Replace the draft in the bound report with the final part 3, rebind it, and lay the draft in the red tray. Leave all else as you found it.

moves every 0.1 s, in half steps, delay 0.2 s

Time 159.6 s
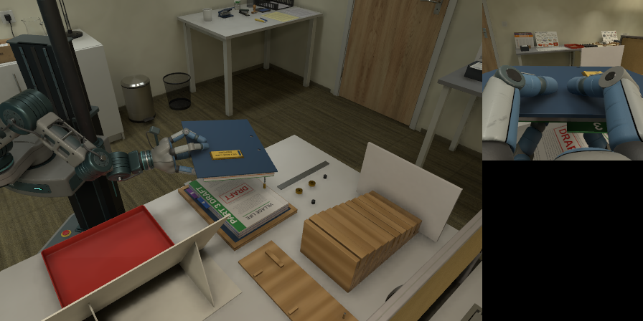C536 R469653474596496528523571433033t500478653i521500653m500530654r471500654e357610455

Rt501519489m504461477 B489500495
Rt501519489m505461477 B490500494
Rt501519489m505461477 B490500495
Rt501519489i461500464m505461477 B490500495
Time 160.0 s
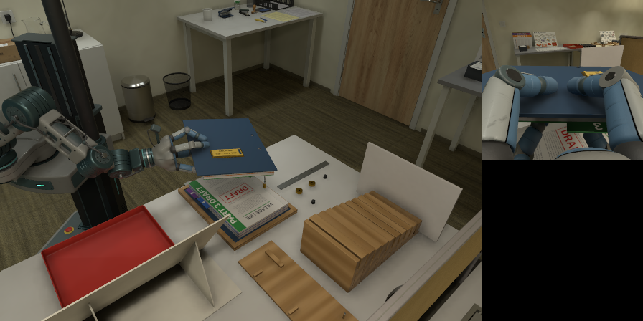C536 R470653477596496527522571433033t500478653i521500653m500530654r471500654e357610459

Rt501519489m505461477 B490500495
Rt501519489m505461477 B491500495
Ri461500465m505461477 B491500495
Rm505461477 B491500496
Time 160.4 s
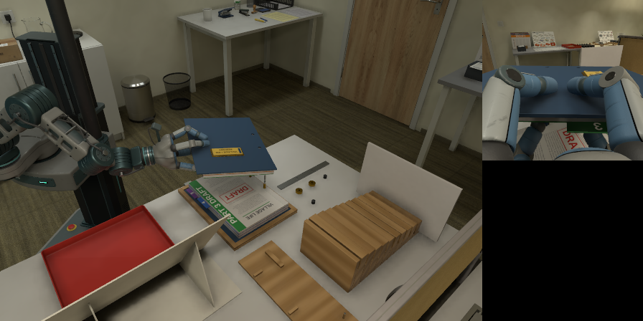C536 R470653478597496525521571433033t500478653i521500653m500530654r471500654e357610463

Rm505461477 B492500496
Rm505462477 B493500496
Rt501519489m505462478 B493500496
Rt501519489m505462478 B493500497
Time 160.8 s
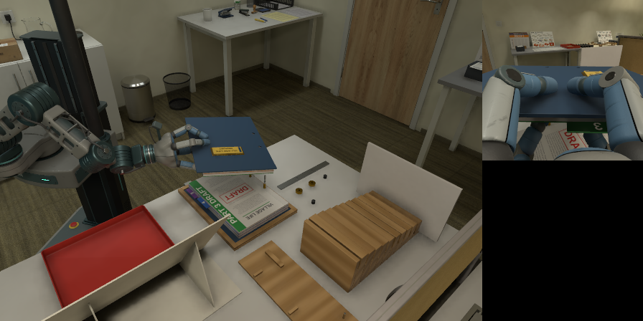C536 R470653480597496524520571432033t500478653i521500653m500530654r471500654e357610466

Rm505462477r536500479 B494500497
Ri461500464m505462477 B494500497
Rm505462477 B495500497
Rm505462477 B496500498
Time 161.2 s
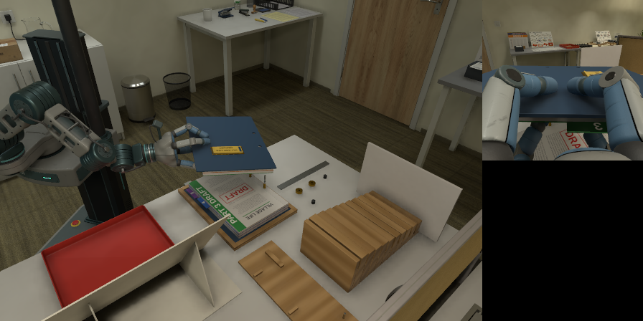C536 R470653481597496523519571432033t500478653i521500653m500530654r471500654e357610468

Rt501519489m505462478r536500480 B496500498
Rt501519489m505462478 B496500499
Rt501519489m505462478 B497500499
Rt501518489m505462478
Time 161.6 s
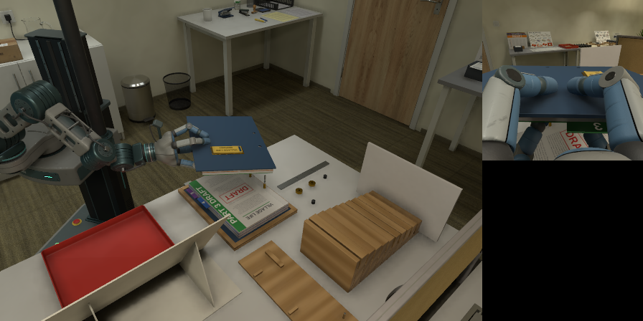C536 R470653482597496522519571432033t500478653i521500653m500530654r471500654e357610470

Rt501518489m505462478 B499500499
Rt501518489m505462478
Rt501519489m505462478 B496500498
Rt501519489m505462478 B485500493
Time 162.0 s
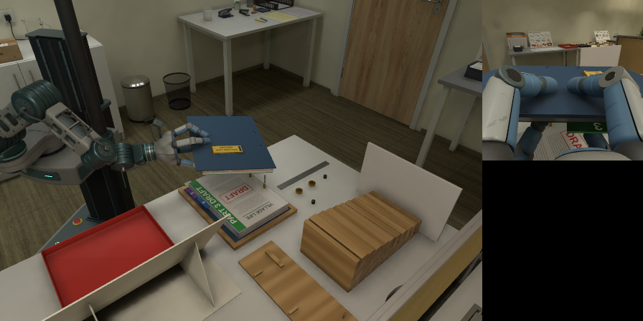C536 R470653482597496522519571432033t500478653i521500653m500530654r471500654e357610470

Rt501518489m505462478 B473500487
Rt501518489m505462478 B468501483
Rt501518489m505462478 B474500486
Rt501518489m505462478 B487500494
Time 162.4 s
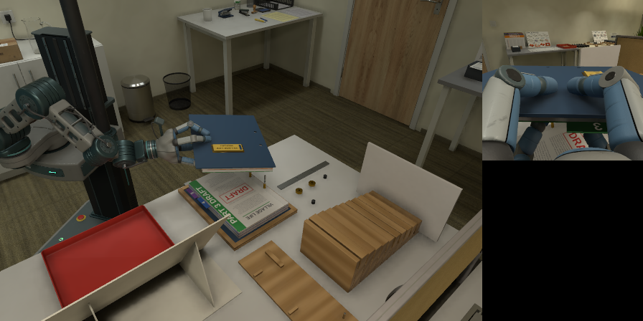C536 R471653486598496520517571432033t500478653i521500653m500530654r470500654e357610475

Rt501518489m505462478
Rt501518489m505462478 B500500500
Rt501518489m505462478 B499500500
Rt501518489m505462478 B498500499
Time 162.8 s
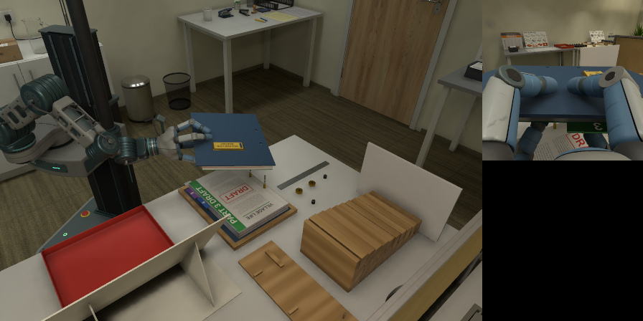C536 R471653487598496518516571431033t500478653i521500653m500530654r470500654e358610481

Rt501518489m505462478 B497500499
Rt501518489m505462478 B497500498
Rt501518489m505462478 B496500498
Rt501518489i461500463m505462478 B495500497
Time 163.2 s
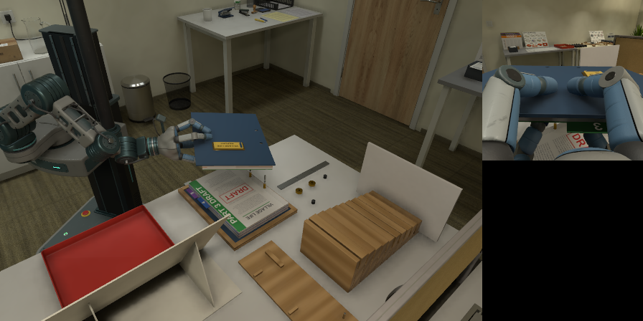C536 R471653488598496517515571431033t500478653i521500653m500530654r470500654e358610482

Rt501518489m505462478 B495500497
Rt501518489m505462478 B494500497
Rt501518489m505462478 B494500497
Rt501518489m506462478r535501481 B493500496
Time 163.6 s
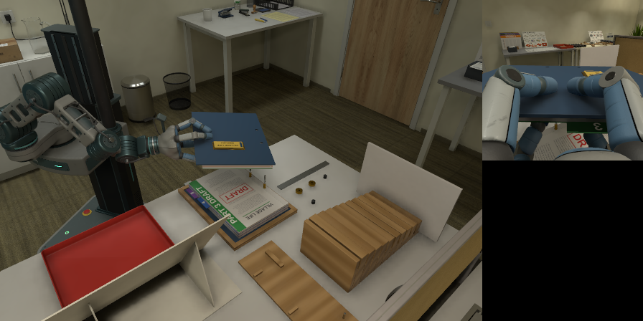C536 R472653489598496517515571431033t500478653i521500653m500530654r470500654e358610483

Rt501518489m506462478 B493500496
Rt501518489m506462478 B492500495
Rt501518489m506462478 B492500496
Rt501518489m506462478 B491500496
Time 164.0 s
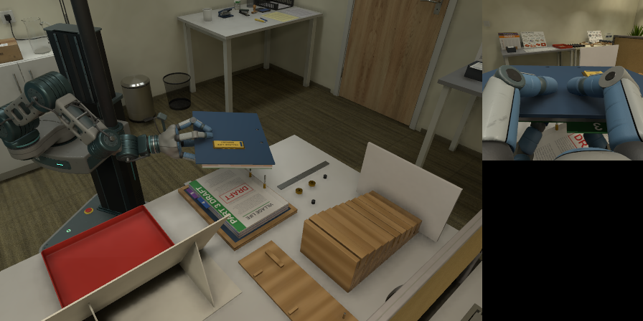C536 R472653490599496516514571431033t500478653i521500653m500530654r470500654e358610486

Rt501518489m506462478 B491500496
Rt501518489m506462478 B490500495
Rt501518489m506462478 B490500495
Rt501518489m506462478r535501481 B490500494
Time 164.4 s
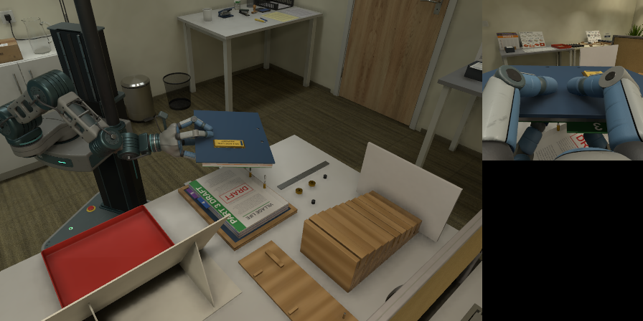C536 R472653492599496514513571431033t500478653i521500653m500530654r470500654e358610489

Rt501518489m506462478r535501481 B490500494
Rt501518489m506462478r535501481 B490500495
Rt501518489m506462478r535501481 B489500495
Rt501518489m506462478r535501481 B489500495
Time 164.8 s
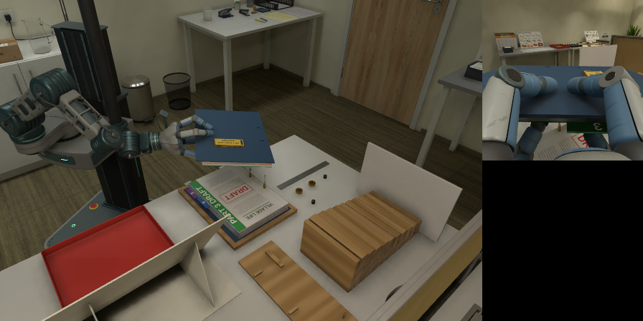C536 R473653493599496513512571431033t500478653i521500653m500530654r470500654e359610492

Rt501518489m506462478r535501481 B489500494
Rt501518489m506462478r535501481 B489500494
Rt501518489m506462478r535501481 B489500494
Rt501518489m506462478r535501481 B489500495
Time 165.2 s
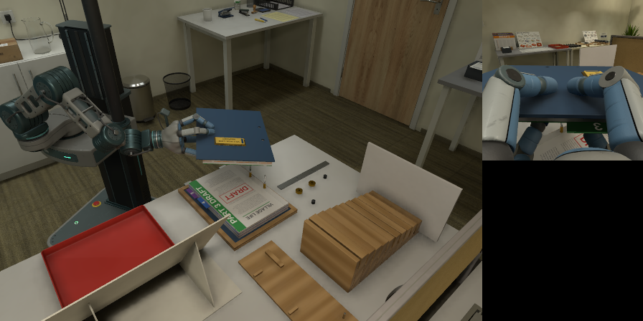C536 R473653495599496511511571430033t500478653i521500653m500530654r470500654e359610496

Rt501518489m506462478r535501481 B489500495
Rt501518489i460501462m506462478r535501481 B489500494
Rt501518489m506462478r535501481 B489500494
Rt501518489m506462478r535501481 B490500495
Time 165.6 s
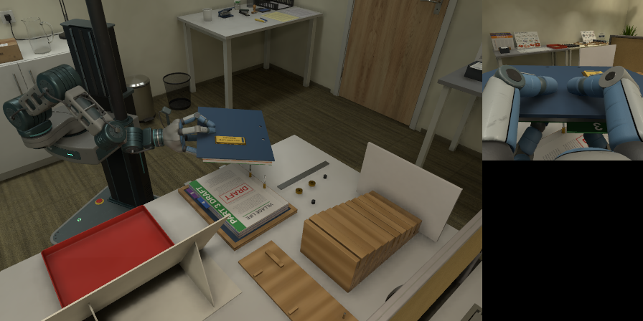C536 R474653497599496510510571430033t500478653i521500653m500530654r470500654e360610500

Rt501518489m506462478r535501481 B490500495
Rt501518489m506462478r535501481 B490500495
Rt501518489m506462478r535501481 B490500495
Rt501518489m506462478r535501481 B490500495
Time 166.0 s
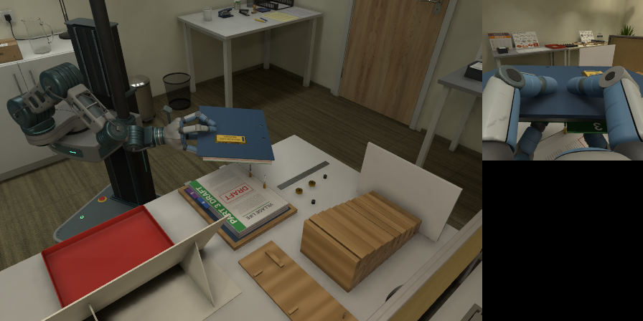C536 R474653499600496508509571430033t500478653i521500653m500530654r470500654e361610503

Rt501518489m506462478r535501481 B490500495
Rt501518489m506462478r535501481 B491500495
Rt501518489m506462479r534501482 B492500496
Rt501518490m506462479r534501482 B492500496
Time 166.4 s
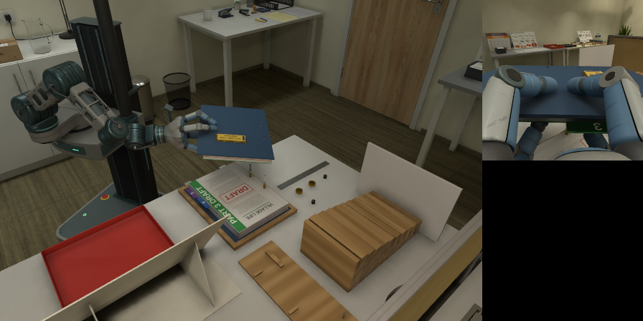C536 R475653501600496506508571430033t500478653i521500653m500530654r470500654e361610507

Rt501518489m506462478 B492500496
Rt501518489m506462478r534501481 B493500496
Rt501518489m506462478r534501481 B493500497
Rt501518489m506462478 B494500497
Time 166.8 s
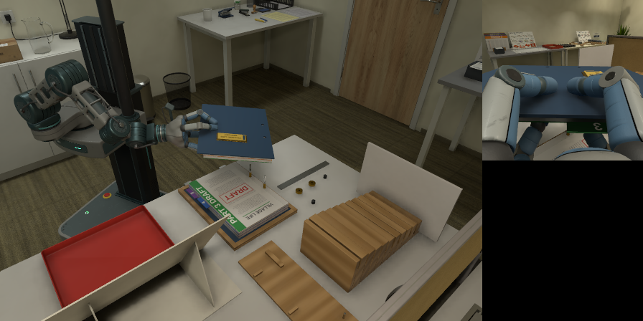C536 R476653502600496505507571430033t500478653i521500653m500530654r470500655e362610510

Rt501518489m506462478 B494500497
Rt501518489m506462478 B495500497
Rt501518489m506462478 B495500498
Rt501518489i460501461m506462478 B496500498
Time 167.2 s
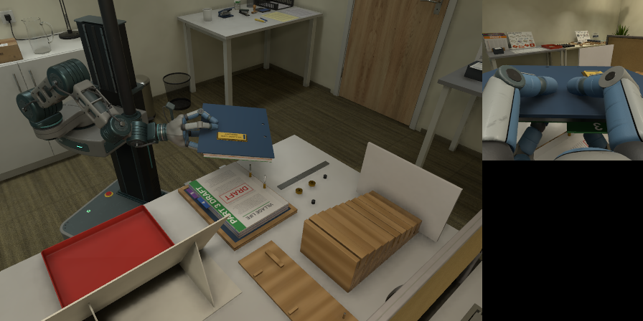C536 R476653503600496504506571430033t500478653i521500653m500530654r470500655e362610512

Rt501518489i460501461m506462478r534501482 B497500499
Rt501518489i460501461m506462478r534501482 B498500499
Rt501518489i460501461m506462478r534501482 B498500499
Rt501518489i460501461m506462478r534501482
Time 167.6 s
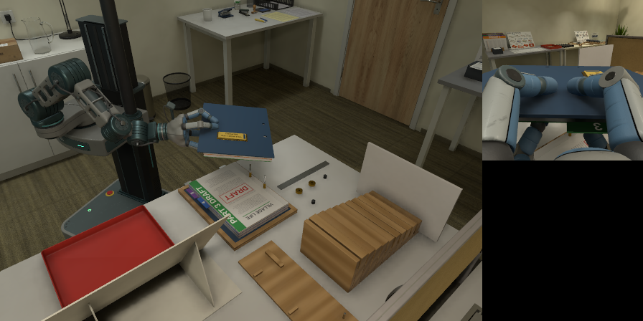C536 R476653504600496504506571430033t500478653i521500653m500530654r470500655e363610513

Rt501518489i460501461m506462478r534501482 B499500500
Rt501518489i460501461m506462478r534501482 B496500499
Rt501518489i460501461m506462478r534501482 B486500493
Rt501518489i460501461m506462478r534501482 B473501486
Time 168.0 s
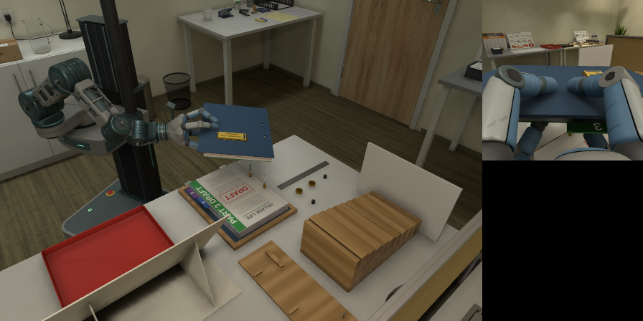C536 R476653504600496503506571430033t500478653i521500653m500530654r470500655e363610514

Rt501518489i460501461m506462478r534501482 B465501482
Rt501518489i460501461m506462478r534501482 B468501484
Rt501518490i460501461m507462479r534501482 B480500491
Rt501518490i460501461m507462479r534501482
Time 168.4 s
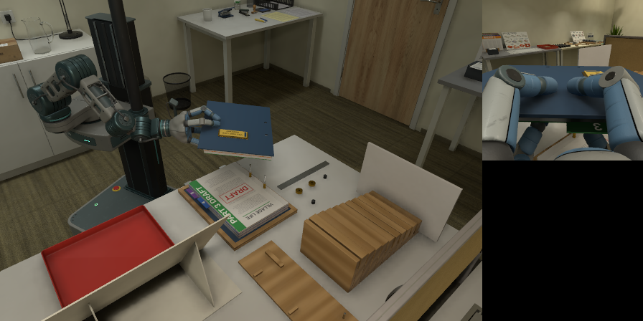C536 R478653509600496499503571429033t500478653i521500653m500530654r470500655e365610522

Rt501518490i460501461m507462479r534501482
Rt501518489i460501461m507462478r534501482 B500500500
Rt501518489i460501461m507462479r534501482 B498500499
Rt501518489i460501461m507462479r534501482 B497500498
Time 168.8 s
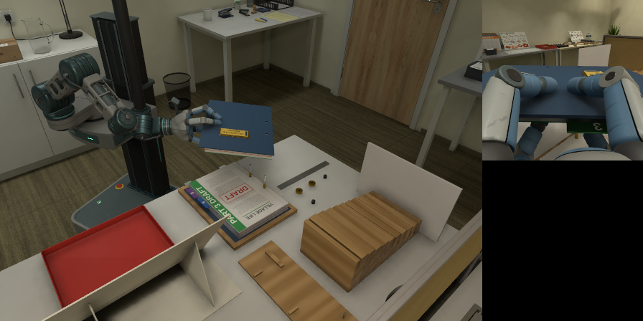C536 R478653510600496498502571430033t500478653i521500653m500530654r470500655e366610526

Rt501518489m507462478r534501482 B497500498
Rt501518489m507462478r534501482 B497500498
Rt501518489m507462478r534501482 B496500497
Rt501518489m507462478r534501482 B495500497
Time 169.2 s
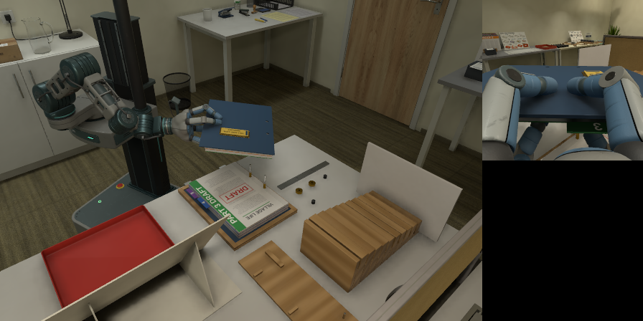C536 R479653510600496498502571430033t500478653i521500653m500530654r470500655e366610527

Rt501518489i460501460m507462478r534501482 B494500497
Rt501518489i460501460m507462478r534501482 B494500497
Rt501518490i460501461m507462479r534501483 B493500496
Rt501518490i460501461m507462479r534501483 B493500496
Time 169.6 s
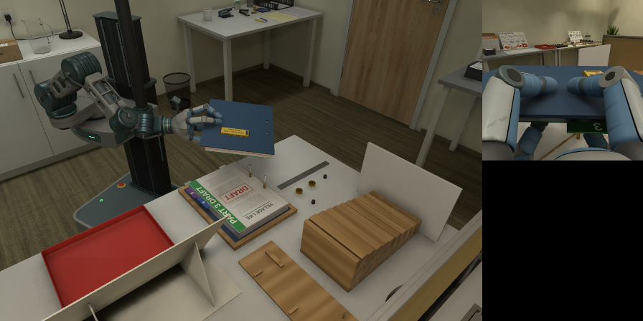C536 R479653511600496497501571430033t500478653i521500653m500530654r470500655e367610528

Rt501518489i460501460m507462478r534501482 B493500496
Rt501518490i460501461m507462479r534501482 B492500496
Rt501518490i460501461m507462479r534501482 B491500496
Rt501518489i460501460m507462479r534501482 B491500496
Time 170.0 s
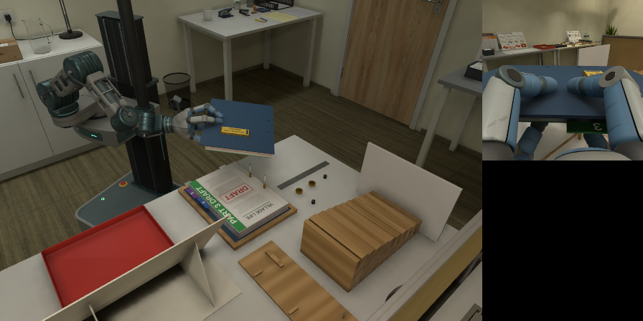C536 R480653512600496496500571430033t500478653i521500653m500530654r470500655e367610530

Rt501518489i460501460m507462479r534501482 B491500495
Rt501517489i460501460m507462479r534501482 B491500495
Rt501517489i460501460m507462479r534501482 B490500495
Rt501517489i460501460m507462479r534501482 B490500495
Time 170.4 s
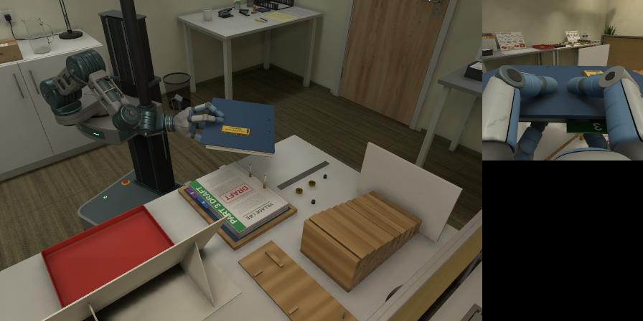C536 R480653514600496495499571430033t500478653i521500653m500530654r470500655e368610533

Rt501517490i460501461m507462479r534501482 B489500494
Rt501517490i460501460m507462479r534501482 B489500495
Rt501517490i460501460m507462479r534501482 B489500495
Rt501517490i460501460m507462479r534501482 B490500495
